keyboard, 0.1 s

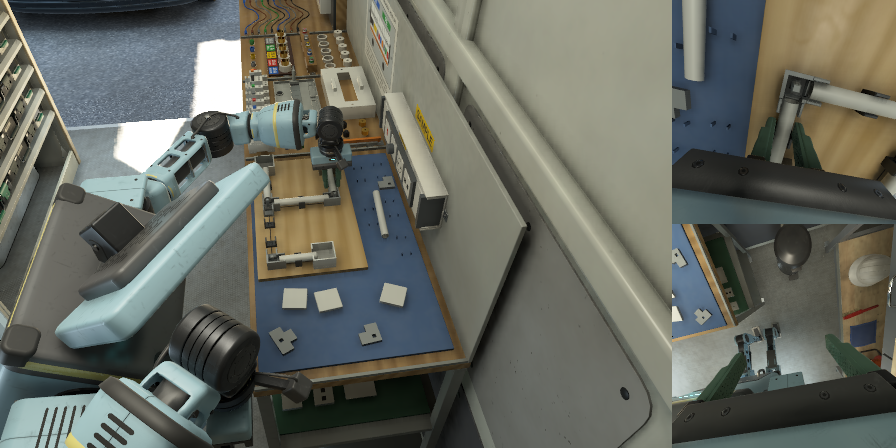R -123 670 267, 0 100 0, 13 0 -99, 110. L -6 963 1096, 2 100 1, -99 2 -15, 25. Base. Camera 1009, 0 72 69, 100 -1 0

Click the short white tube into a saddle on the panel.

L> r1 z9
